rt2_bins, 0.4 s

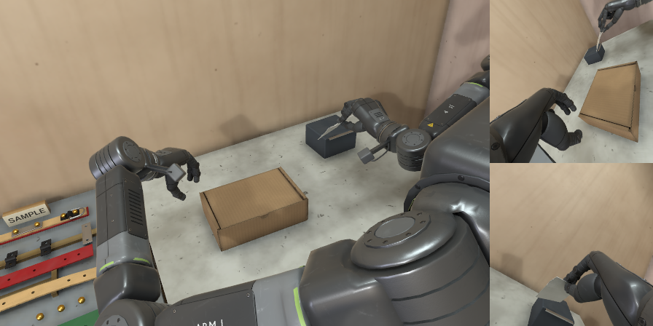R 455 -261 179, 79 -21 -57, 55 -17 82, 0, tips 14 40 124, 24 49 125, 6 54 125, -10 43 56, -22 42 51. L 555 172 157, 9 -21 -97, -45 87 -22, 38, tips 15 -20 124, 24 -73 126, 6 -74 125, -10 -40 66, -21 -39 60. Base. Camera -44 433 658, 66 -48 -58, -63 -77 -10

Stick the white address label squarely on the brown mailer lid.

0 135 197 127 137 125 116 255 128 128 128 128 129 128 128 127 127 128 128 128 128 128 128 136 109 121 147 132 76 151 128 128 128 128 128 128 128 128 128 128 128 128 128 128 128 128 128 128
